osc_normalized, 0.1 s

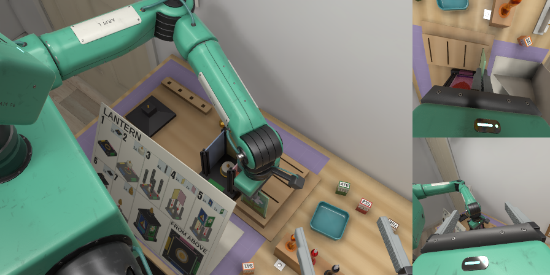R 394 -330 472, 47 88 -7, 88 -47 1, 110. L 445 -95 133, 0 -1 -100, -97 -24 0, 2. Camera 145 -396 1035, 28 47 -84, 82 -57 -5

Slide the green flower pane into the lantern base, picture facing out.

[0.000, 0.000, 0.000, 0.000, 0.000, 0.000, -1.00, -0.002, -0.001, 0.134, 0.000, 0.000, 0.000, 1.00]
